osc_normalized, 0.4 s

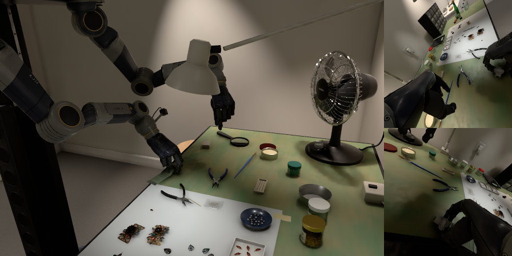R 361 198 18, 4 16 -99, 96 -28 0, 27, tips 15 26 124, 23 67 125, 7 68 125, -9 40 60, -20 39 54. L 490 340 148, -1 0 -100, -56 83 0, 17, tips 15 -25 125, 16 -69 126, 6 -44 74, -10 -40 66, -21 -39 59. Camera 811 -621 518, -38 85 -35, 92 40 -4

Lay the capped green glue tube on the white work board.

[0.093, -0.013, 0.182, 0.006, 0.002, 0.000, 0.75, 0.000, 0.000, 0.000, 0.000, 0.000, 0.000, 0.000, 0.000, 0.000, -0.003, 0.002, -0.008, -0.006, 0.007, -0.013, 0.000, 0.000, 0.000, 0.000, 0.000, 0.000, 0.65, 0.000, 0.000, 0.000, 0.000, 0.000, 0.000, 0.000, 0.000, 0.000, 0.000, 0.000, 0.000, 0.000, 0.000, 0.000]
